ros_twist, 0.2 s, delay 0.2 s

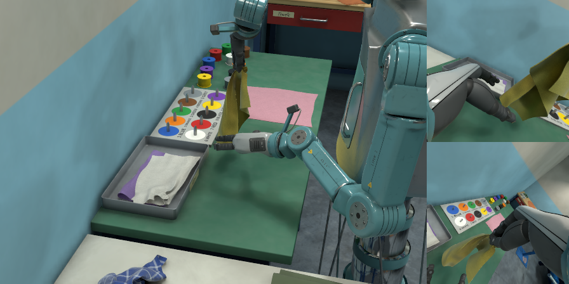R 421 -134 292, -2 -5 -100, 26 -97 5, 0, tips 14 37 124, 21 43 123, 4 48 125. L 407 -56 117, 42 -80 -42, -88 -47 0, 84, tips 15 2 126, 21 -95 127, 4 -98 125. Base. Camera 229 1361 917, 15 -86 -49, -98 -18 2

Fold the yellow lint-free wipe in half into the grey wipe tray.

right_twist: {linear: {x: 0.000, y: 0.000, z: 0.000}, angular: {x: 0.00, y: 0.00, z: 0.00}}
right_gripper: {position: 0.000}
right_thumb: {thumb_x: 0.000, thumb_y: 0.000, thumb_z: 0.000}
right_index: {index_x: 0.000, index_y: 0.000, index_z: 0.000}
right_middle: {middle_x: 0.000, middle_y: 0.000, middle_z: 0.000}
left_twist: {linear: {x: 0.035, y: -0.060, z: -0.031}, angular: {x: 0.00, y: 0.00, z: 0.13}}
left_gripper: {position: 0.089}
left_thumb: {thumb_x: 0.000, thumb_y: 0.007, thumb_z: 0.000}
left_index: {index_x: 0.000, index_y: 0.010, index_z: -0.002}
left_middle: {middle_x: 0.000, middle_y: -0.006, middle_z: 0.000}
cmd_vel: {linear: {x: 0.000, y: 0.000}, angular: {z: 0.00}}
